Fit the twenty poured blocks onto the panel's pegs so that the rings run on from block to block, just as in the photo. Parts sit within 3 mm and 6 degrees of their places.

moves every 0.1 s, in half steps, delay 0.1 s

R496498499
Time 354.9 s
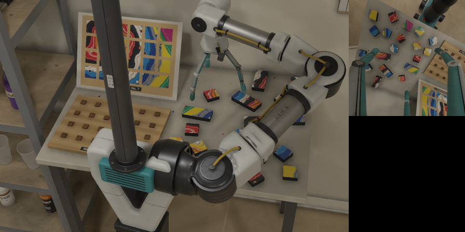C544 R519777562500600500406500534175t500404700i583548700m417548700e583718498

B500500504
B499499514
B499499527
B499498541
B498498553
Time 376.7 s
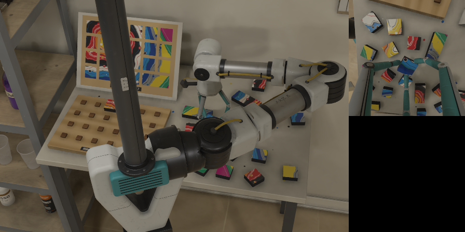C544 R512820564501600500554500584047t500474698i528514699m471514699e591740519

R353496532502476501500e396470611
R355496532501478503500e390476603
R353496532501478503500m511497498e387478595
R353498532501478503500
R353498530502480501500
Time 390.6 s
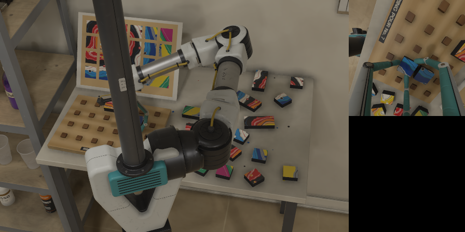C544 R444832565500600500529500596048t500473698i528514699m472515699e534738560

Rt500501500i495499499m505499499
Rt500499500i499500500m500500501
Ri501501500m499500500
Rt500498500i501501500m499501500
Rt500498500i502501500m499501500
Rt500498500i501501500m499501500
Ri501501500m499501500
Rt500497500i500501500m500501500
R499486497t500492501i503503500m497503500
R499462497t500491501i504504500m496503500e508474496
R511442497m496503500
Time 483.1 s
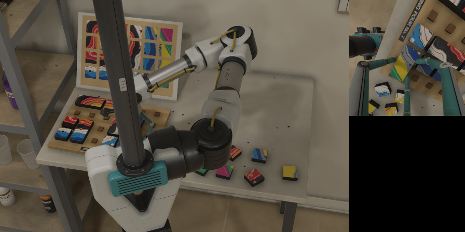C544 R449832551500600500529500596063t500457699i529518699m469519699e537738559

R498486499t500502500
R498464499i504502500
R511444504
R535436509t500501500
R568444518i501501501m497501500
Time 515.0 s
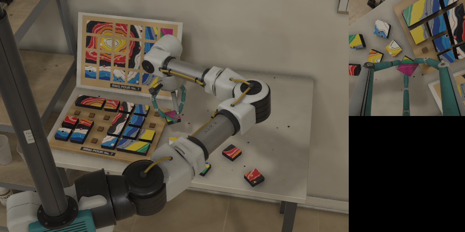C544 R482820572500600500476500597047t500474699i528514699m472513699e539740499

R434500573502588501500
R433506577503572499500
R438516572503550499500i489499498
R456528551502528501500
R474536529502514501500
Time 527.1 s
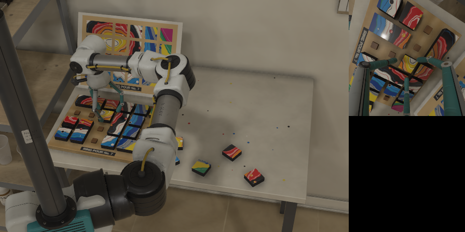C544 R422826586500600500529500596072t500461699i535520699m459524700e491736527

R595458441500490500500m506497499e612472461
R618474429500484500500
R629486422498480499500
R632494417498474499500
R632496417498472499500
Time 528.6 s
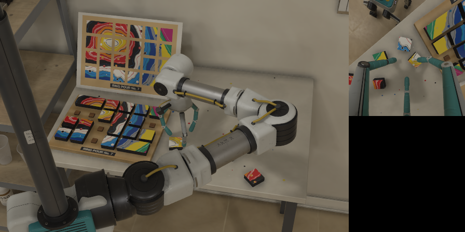C544 R493820545500600500481500598069t500460699i535520699m464521699e553741479

R632498417499468497500
R634498418499470497500e538550357
R634498420498470499500
R632498419498472499500
R632498419498474499500
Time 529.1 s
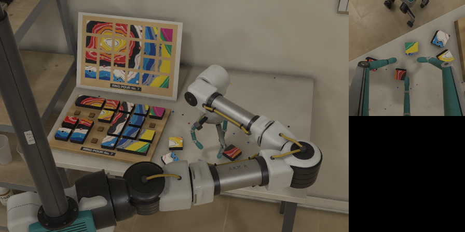C544 R519820530500600500461499592069t500460699i535520699m464521699e563750452

R632500417499478497500e504542373
R627508422501482498500e496538383
R613520430501488498500e493530401
R587534446e492520422
R554548465e494510454
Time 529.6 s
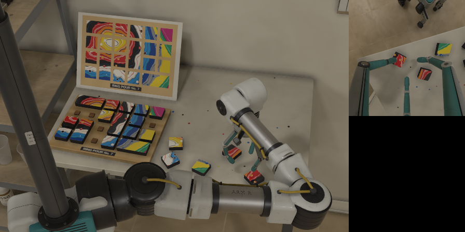C544 R543822516499600501450499586069t500460699i535520699m464521699e564758427

R527544482e497504478
R509530492e499502491
hold
hold
hold
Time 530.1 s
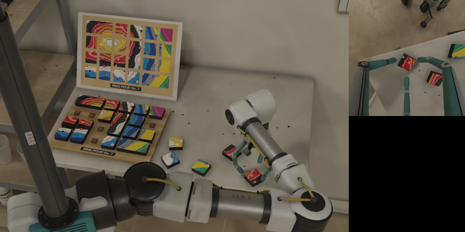C544 R549829513500600500449500586069t500460699i535520699m464521699e564759421

hold
R498516499500498500500
R496534499500496500500
R496542499
R496538499
R498524499
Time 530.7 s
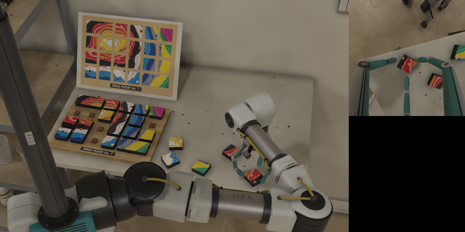C544 R549834513500600500448500585069t500460699i535520699m464521699e564759421

hold
hold
Rt500502500i498499500m502499500
Rt500508500i493496500m507496500
Rt500512500i490495500m510494500
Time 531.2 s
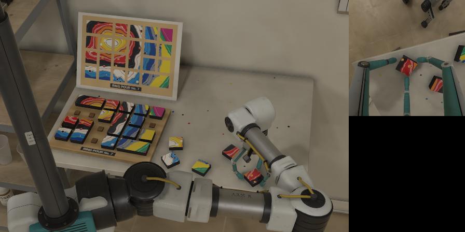C544 R549836513500600500448500585068t500460699i535520699m465521699e564758422

Rt500501500i498499500m502499500
Rt500504499i493496499m507496499
Rt500505499i491495498m508496498
Rt500507499m509495498
Ri491496498m509495498
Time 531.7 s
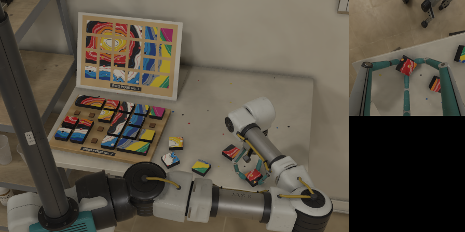C544 R549836513500600500448500585051t500470699i528515699m471516699e564758421

R498492499i490497498m509497498
R498472499e499508504
R496446501m510497498e499506502
R481422506e501504511
R461412515500502500500m510498499e503498528
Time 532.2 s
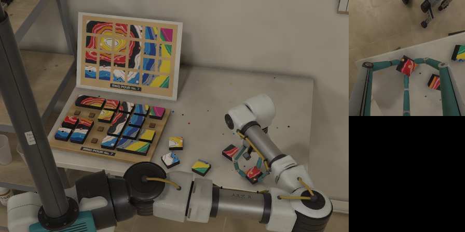C544 R548832513500600500448500585049t500471699i528515699m472515699e564759421

R427424531498506499500
R397444546498510499500
R373468555498516499500i489497498
R361482560500522500500i489498498m510498498
R355492562500526500500
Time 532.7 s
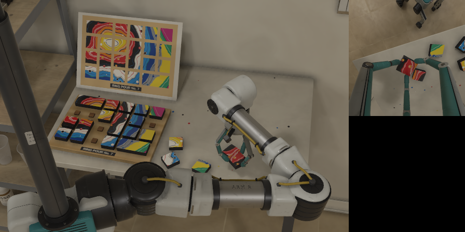C544 R533821520501600500453500588049t500471699i528515699m472516699e565756432

R354496561502530501500i490498498
R355498562501532503500
R355498562501532503500
R355498562501532503500t500502500m510498498
R354498561500532500500
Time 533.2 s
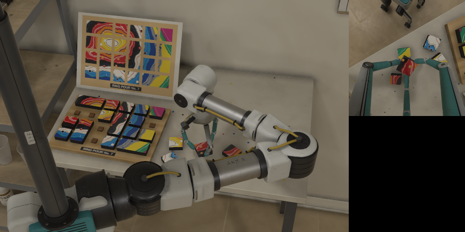C544 R503820534501600500473500596049t500471699i528515699m472516699e560746463

R354498561500532500500m510499498
R354496561502532501500
R354496561501532503500
R354496560501532503500i490498498
R354496561501532503500
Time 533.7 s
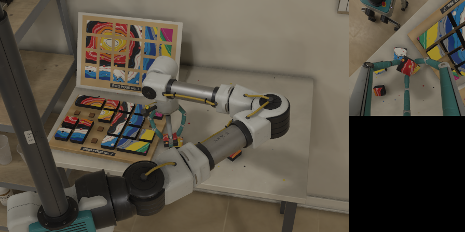C544 R478820545501600499492501600050t500471699i528515699m472516699e550741486

R355498562502532501500
R354498561502530501500t500501500
R354498561502530501500
R354498561502530501500i490499498e374454589
R355498562502528501500e364452582
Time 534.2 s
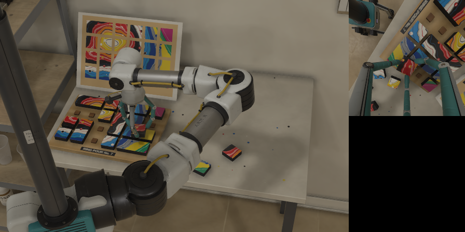C544 R447821559501600499515501599050t500471699i528516699m472516699e524737512

R355496562502526501500
R359500559502520501500
R373508555502514501500
R390516546
R425528530501504503500i489498498
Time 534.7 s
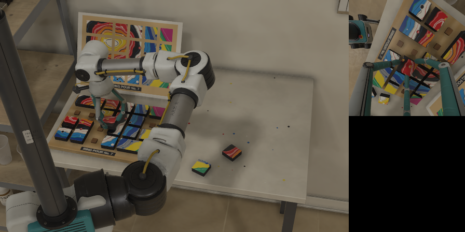C544 R424821570501600499527501596050t500471699i528516699m472516699e503732523

R455534517
R481530506
Re491504503
hold
hold
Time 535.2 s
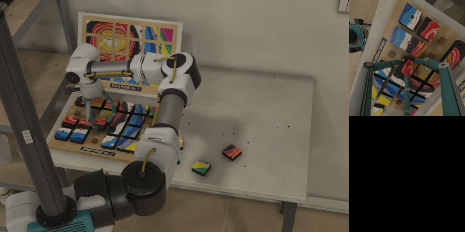C544 R416827574500600499528501596050t500471699i528516699m472516699e493735526

hold
hold
R497506497502502501500
R497516495
R497520495
R497520495501502498500
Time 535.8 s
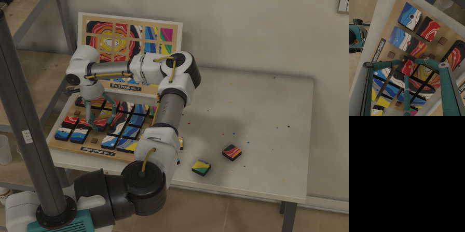C544 R416829573500600500529500596050t500471699i528516699m472516699e493735526

R497514497
R497510497
R499504497500500500500
hold
Ri490499499
hold
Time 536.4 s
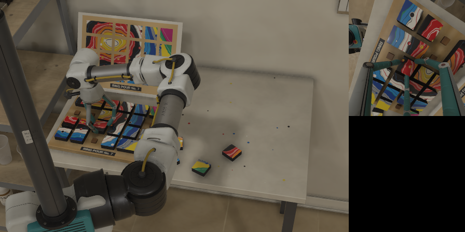C544 R416831573500600500529500596050t500471699i528516699m472517699e492736526

hold
Ri495499499m505499499
Rt500499500i500499500m500500501
Ri501500500m499500500
Rt500498500i501501500m498501500
Rt500497500i502501500m498502500
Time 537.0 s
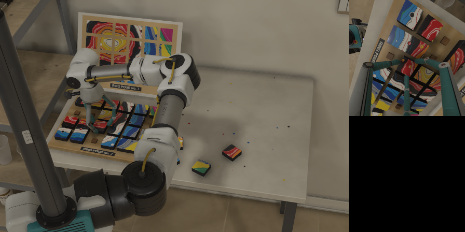C544 R416831573500600500529500596051t500470699i528516699m471516699e492736526

Rm498502500
Rt500499500i503501500
Ri503502500m497502500
R501488498t500494500i508504501m492505501
R501466498t500492500i510506501m490506501
R516446490i511506501m489506501
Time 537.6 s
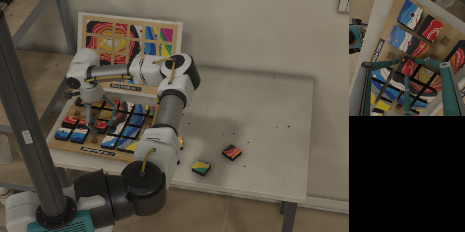C544 R416831573500600500529500596055t500466699i529517698m470518699e492736526

R542438476500502500500i509504501m491504501
R573446457500504500500i499499500m500499500
R603460441500508500500i496498500m504497500
R624478431498512499500i495497500m505497500e627490445
R636488427498514499500e632496432
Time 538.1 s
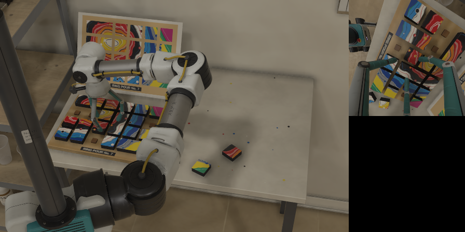C544 R425822569500600501531500595072t500460699i538522700m462522700e503732522

R638494425498514499500m502499500e632504423
R637496423498516499500e629510416
R637498423498516499500
R637496423500516500500
R637498421499516497500
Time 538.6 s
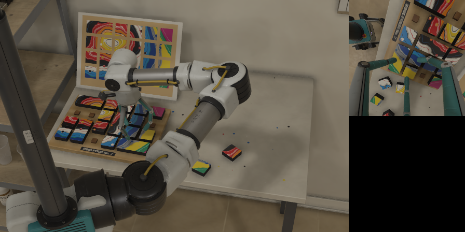C544 R451820555499600500540500592068t500460699i535520700m465520700e529732508

R639498423499516497500
R637498423499516497500
R639498423498516499500
R639498423500516500500
R639500423500514500500
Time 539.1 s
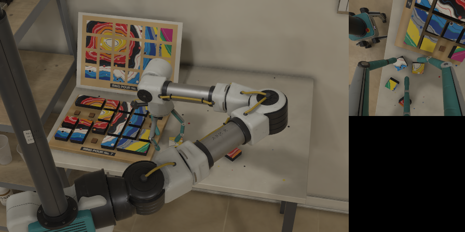C544 R481820539500600500551500586068t500460699i535520700m465520700e554741478

R631508427499512497500
R616522435499508497500e544550367
R589536447499506497500
R555548466
R527544482
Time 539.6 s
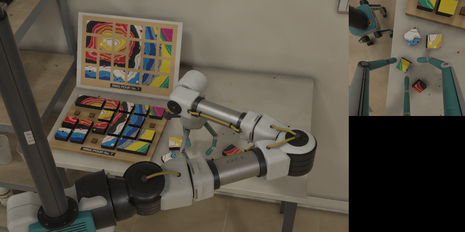C544 R503823528499600500556500583068t500460699i535520700m465520700e562748458

hold
R501514496
hold
hold
hold
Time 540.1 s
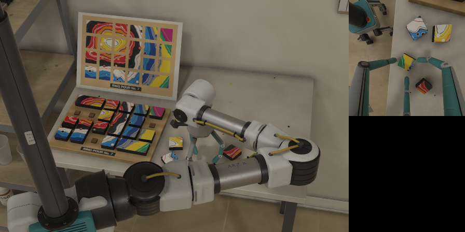C544 R506829526500600500557500582068t500460699i535520700m465520700e563750454

R496516499
R496532501
R496542501
R498538499t500502501i497499500m503499500
R499524497t500508501i492496500m508496500
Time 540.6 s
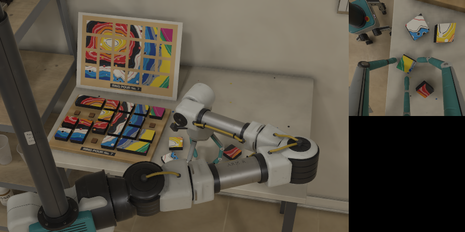C544 R506834526500600500557500582068t500460699i535520700m465520700e563750455

Rt500502500i498499499m502499499
Rt500506499i493496499m508495499
Rt500508498i490494498m510494498
hold
Rm509496498
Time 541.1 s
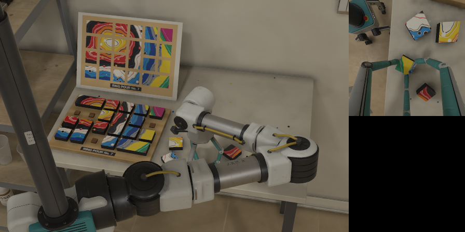C544 R506836526500600500557500582051t500469699i529515699m472515699e563750455

Ri491496498
R498494499i491497498m510496498
R498474499
R496448501500498500500i490497498
R486424510500490500500
R476414522500480500500
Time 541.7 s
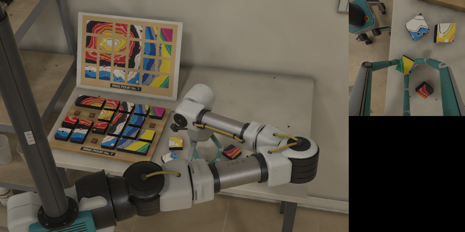C544 R506832526500600500556500583051t500469699i528515699m472515699e563750455

R458426543500458500500
R447444560500438500500
R437466570500420500500
R435480571500412500500e465468594
R435490569500408500500e461466593
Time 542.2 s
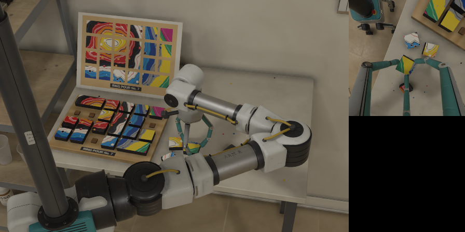C544 R498821536500600500526500597051t500469699i528515699m472515699e560746466

R435494569500408500500e457466587
R435496569500406500500t500503500i490498498m510497498
R435498569502406501500
R437498570502406501500
R438496568502408501500m510498498
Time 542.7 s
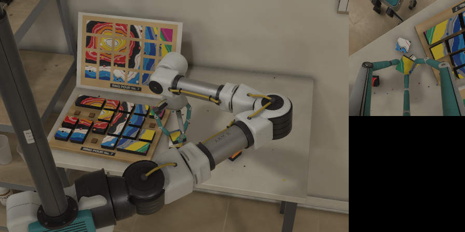C544 R486820550500600499465501594051t500469699i528516699m472515699e551739484

R437496570502408501500
R435496569502408501500
R432498572502406501500
R431502574502410501500
R431510574502426501500e424478572
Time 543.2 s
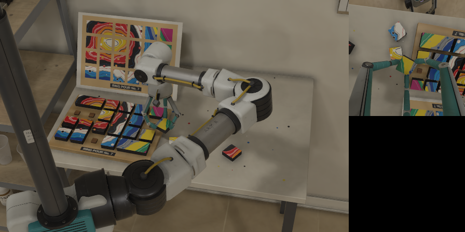C544 R474820564500600500417500556051t500470699i528516699m472516699e540737498

R437518570502446501500e427480562
R454526550503468499500
R472532529
R488526511
R495516503
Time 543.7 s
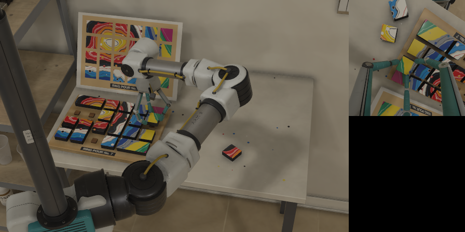C544 R464825575500600500404500529051t500470699i528516699m472516699e527735509

hold
hold
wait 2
R495508496
R493516496i490498498m510498498
R493522496t500502499
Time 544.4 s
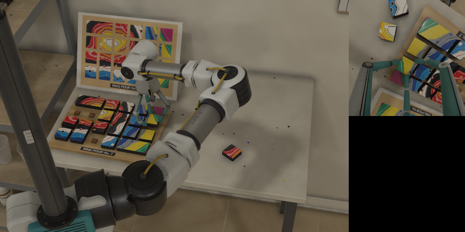C544 R464827575500600500404500529051t500470699i528516699m472516699e527736510

R494518498
R498514499500498500500
R499508497t500502500
R499504497
R499502497500500500500
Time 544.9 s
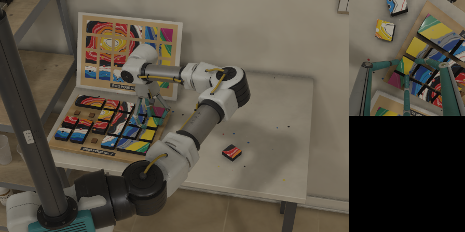C544 R463831575500600500404500528051t500469698i528516699m472516699e526737511

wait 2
Rt500501500i495499499m505499499
Rt500501500i499500500m500500501
Rt500499500i501501500m499501500
Rt500498500i501501500m498501500
Ri501501500
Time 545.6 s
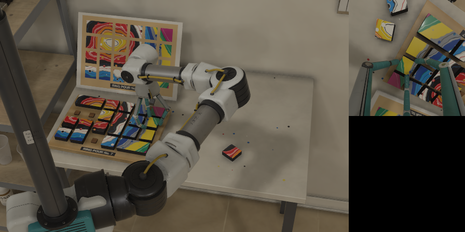C544 R463831575500600500404500528052t500468699i529516699m472516699e526737511

hold
R499488496t500495500i505503501m494504501
R499466496t500493500i508505501m491505501
R514446488500502500500i509506501m490506501
R539436477500506500500i507504500
R574444461500512500500i501500500m501500500e564486447
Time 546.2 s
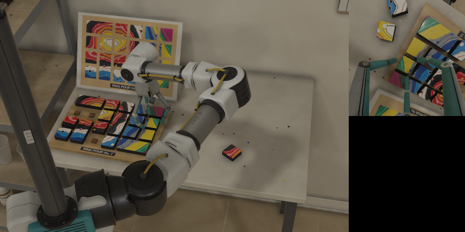C544 R463828575500600500404500528069t500461699i536521700m464521700e527736510

R605460444500520500500i498498500e582498424
R626476436500528500500i497498500m503498500e592508406
R637488429498532499500
R639494428498536499500
R639496428498536499500
